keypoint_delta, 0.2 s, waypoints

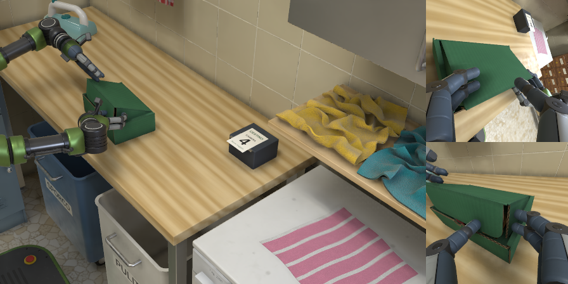R -294 1004 1451, 36 34 87, 92 2 -38, 50, tips 0 -35 145, 12 34 146, -12 30 146. L -361 935 1593, 73 61 -31, 16 -59 -79, 55, tips 0 37 145, 12 -35 146, -12 -35 146. Base. Camera 1102, 2 60 80, 100 -3 0

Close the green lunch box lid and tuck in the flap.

R499504501514508490485499505t500504500i500493500m500500500 L497509498500498495498504502t500500500i500500500m500500501 B500500500
